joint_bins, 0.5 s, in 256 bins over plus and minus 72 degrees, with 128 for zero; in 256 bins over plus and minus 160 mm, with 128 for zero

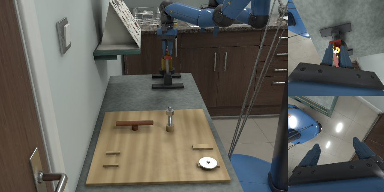R joints 46 -10 126 7 -111 90, 307 -412 1031, 15 1 -99, 72 -69 11, 94. L joints -34 29 70 0 -99 -69, 516 -83 995, 0 0 -100, 97 -22 0, 20. Torso joints 841. Base. Camera 335 1395 1408, 19 -89 -40, -98 -19 -4

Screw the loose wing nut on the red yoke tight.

128 128 128 128 128 128 255 128 128 128 128 128 128 125 128 128 128 128
